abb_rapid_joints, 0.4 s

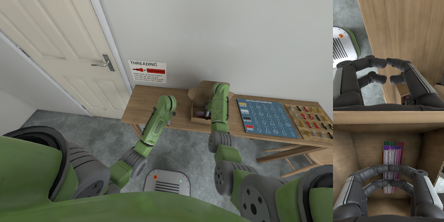R joints 5 21 25 56 135 127 -49, 592 -240 25, 0 0 -100, -100 1 0, 0, tips 18 -6 132, 18 5 132, -18 9 131, -18 -9 131. L joints -23 -14 47 83 128 128 -33, 491 49 75, 26 0 -97, 95 -16 26, 0, tips 0 0 147, 18 -11 108, -18 -11 109, -18 12 109. Torso joints 714. Base. Camera 104 9 748, 54 7 -84, 13 -99 0
T_ROB_R: MoveAbsJ [4.7,20.7,25.3,55.6,135.0,126.7,-49.1], vmax, fine, tool0;
T_ROB_R: g_MoveTo 0.0;
T_ROB_R: Set_thumb [18.4,-6.3,131.8];
T_ROB_R: Set_index [18.4,4.8,132.4];
T_ROB_R: Set_middle [-18.4,9.2,130.5];
T_ROB_R: Set_ring [-18.4,-8.6,130.5];
T_ROB_L: MoveAbsJ [-23.3,-13.6,47.1,82.6,128.3,127.8,-33.5], vmax, fine, tool0;
T_ROB_L: g_MoveTo 0.0;
T_ROB_L: Set_thumb [0.4,-0.2,146.8];
T_ROB_L: Set_index [18.4,-11.0,108.2];
T_ROB_L: Set_middle [-18.4,-11.5,108.6];
T_ROB_L: Set_ring [-18.4,11.5,108.7];
Set_torso [714.2];
Set_base [0.0,0.0,0.0];

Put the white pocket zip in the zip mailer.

T_ROB_R: MoveAbsJ [4.7,20.6,25.3,55.6,135.1,126.6,-49.1], vmax, fine, tool0;
T_ROB_R: g_MoveTo 11.3;
T_ROB_R: Set_thumb [18.4,-13.6,130.6];
T_ROB_R: Set_index [18.4,13.7,130.2];
T_ROB_R: Set_middle [-18.4,13.7,130.4];
T_ROB_R: Set_ring [-18.4,-14.2,130.3];
T_ROB_L: Set_thumb [0.4,0.0,146.9];
T_ROB_L: Set_index [18.4,-10.9,108.1];
T_ROB_L: Set_middle [-18.4,-11.5,108.9];
T_ROB_L: Set_ring [-18.4,11.5,108.9];
Set_base [0.0,0.1,0.0];
